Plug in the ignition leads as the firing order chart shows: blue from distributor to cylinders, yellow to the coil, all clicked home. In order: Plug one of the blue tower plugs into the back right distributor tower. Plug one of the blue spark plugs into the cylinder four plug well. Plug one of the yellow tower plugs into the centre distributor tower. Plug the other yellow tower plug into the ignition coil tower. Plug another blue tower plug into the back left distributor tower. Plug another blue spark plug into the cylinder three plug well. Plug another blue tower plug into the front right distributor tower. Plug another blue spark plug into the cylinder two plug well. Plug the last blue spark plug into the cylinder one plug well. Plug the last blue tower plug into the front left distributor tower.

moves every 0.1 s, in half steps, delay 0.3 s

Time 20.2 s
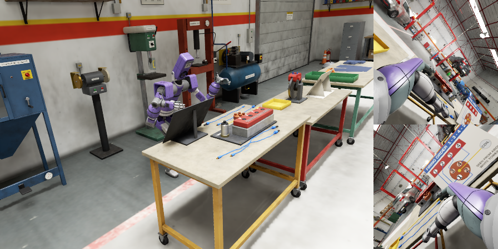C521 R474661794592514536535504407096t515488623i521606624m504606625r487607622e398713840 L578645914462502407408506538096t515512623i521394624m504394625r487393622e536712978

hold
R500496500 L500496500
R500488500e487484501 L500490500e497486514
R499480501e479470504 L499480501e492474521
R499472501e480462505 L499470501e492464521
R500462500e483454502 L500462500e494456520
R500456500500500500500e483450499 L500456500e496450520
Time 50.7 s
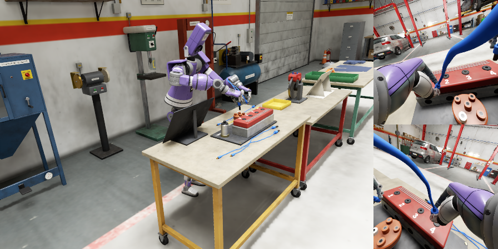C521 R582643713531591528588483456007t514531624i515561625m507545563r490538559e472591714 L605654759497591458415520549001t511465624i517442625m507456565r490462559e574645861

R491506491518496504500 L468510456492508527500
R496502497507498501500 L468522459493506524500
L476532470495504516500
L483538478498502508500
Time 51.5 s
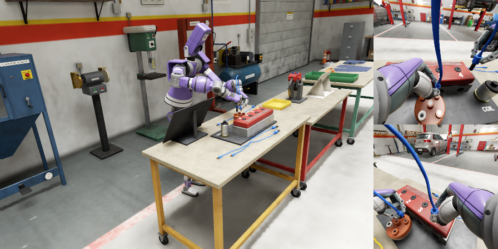C521 R578645710523583551591500458007t514531624i515561625m507545563r490538559e473594714 L591662742463580452418496557001t511465624i517442625m507456565r490462559e568646849

hold
L500500500
hold
hold
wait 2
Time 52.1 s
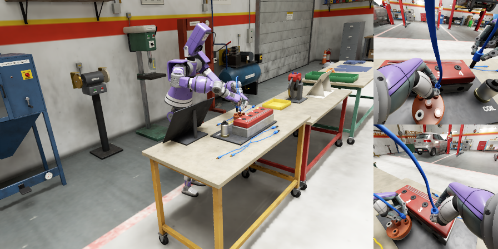C521 R578645710523583551591500458007t514531624i515561625m507545563r490538559e473594714 L591664742463580452418496556001t511465624i517442625m507456565r490462559e567646849

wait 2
L500502500502500503500
L500506500507500508500
L502506499509500509500
L502506499509500509500
L502506499509500509500
L501506502508500507500
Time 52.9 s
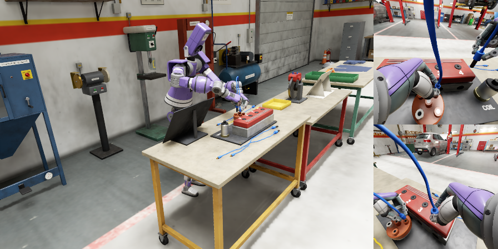C521 R578645710523583551591500458007t514531624i515561625m507545563r490538559e473594714 L591665742460580455418491556001t511465624i517442625m507456565r490462559e568645847

L500506500505500504500
L500504500
L500504500
L500508500
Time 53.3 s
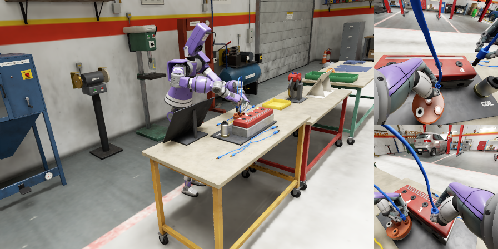C521 R578645710523583551591500458007t514531624i515561625m507545563r490538559e473594714 L591666742456580459418484556001t511465624i517442625m507456565r490462559e568643845

L500508500
L500506500
L500506500
hold
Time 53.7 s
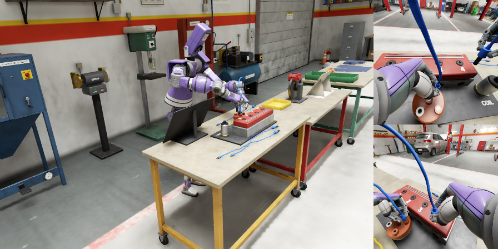C521 R578645710523583551591500458007t514531624i515561625m507545563r490538559e473594714 L591668742456580460419483555001t511465624i517442625m507456565r490462559e568643845

hold
hold
hold
hold
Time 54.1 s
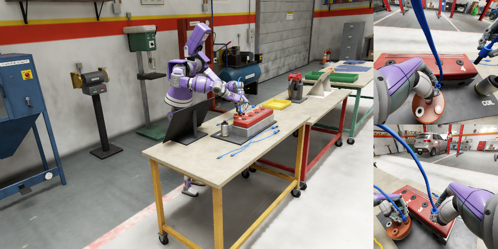C521 R578645710523583551591500458007t514531624i515561625m507545563r490538559e473594714 L591668742456580459419483555001t511465624i517442625m507456565r490462559e568643845

L500508500
L500514500
L498516501
R502500499 L498518501
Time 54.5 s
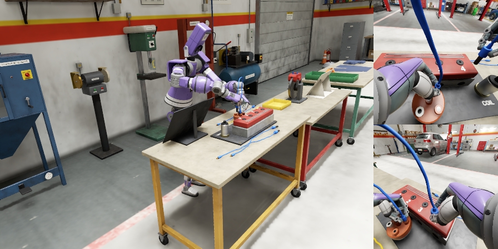C521 R578645710523583551591500458007t514531624i515561625m507545563r490538559e473594714 L591668742456580459419483555001t511465624i517442625m507456565r490462559e568643845

L498520501503500501500
L498522501
L498524501
L497528502
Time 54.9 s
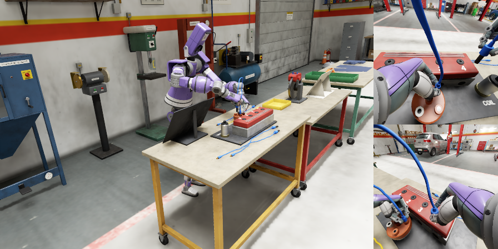C521 R578645710523583551591500458007t514531624i515561625m507545563r490538559e474594714 L591669742456580459418483555001t513466624i517443625m507456565r490462559e568644845

L497530502
L497528502
L497528502
L495528503
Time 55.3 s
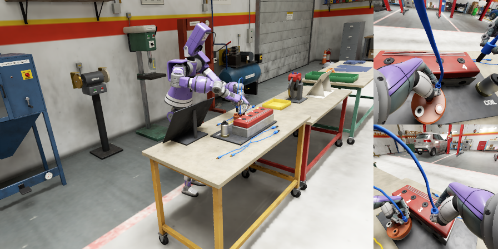C521 R578645710523583551591500458007t514531624i515561625m507545563r490538559e474594714 L591671742456580459419483555002t513466624i518443625m507456565r490462559e567644845

hold
hold
L497520502
L497510502
L497502499
